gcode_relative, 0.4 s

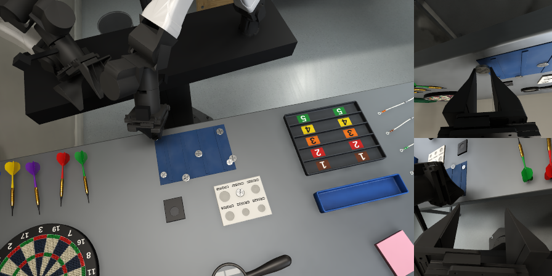R 256 -220 113, 70 28 -66, -16 -83 -53, 75. L 353 -92 27, 55 -21 -81, 38 93 1, 24. Camera 665 -49 631, -39 13 -91, 32 95 0

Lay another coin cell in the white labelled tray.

T2 G91 G1 X77.3 Y28.2 Z24.7 A-2.3 B-4.0 C-1.9 S22.3
